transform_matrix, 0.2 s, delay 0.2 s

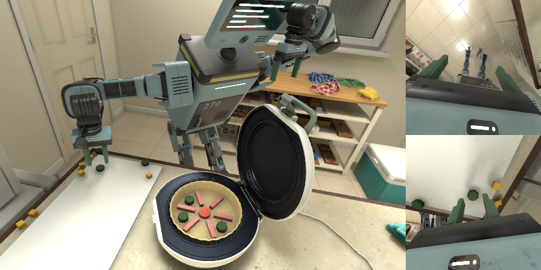R 218 -591 51, 1 -1 -100, -23 -97 0, 42. L 351 100 311, 0 0 -100, 0 -100 0, 110. Base. Camera 896 -635 571, -69 48 -55, 53 84 7
right matrix: 0.972 -0.234 0.010 0.218 -0.234 -0.972 -0.006 -0.591 0.011 0.004 -1.000 0.051; gripper: 0.042
left matrix: 1.000 0.000 0.001 0.351 0.000 -1.000 0.000 0.100 0.001 0.000 -1.000 0.311; gripper: 0.110
base: 0.000 0.000 0.000

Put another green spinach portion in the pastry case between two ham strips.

right matrix: 0.972 -0.234 0.010 0.218 -0.234 -0.972 -0.006 -0.590 0.011 0.003 -1.000 0.031
left matrix: 1.000 -0.001 0.001 0.352 -0.001 -1.000 0.000 0.100 0.001 0.000 -1.000 0.311
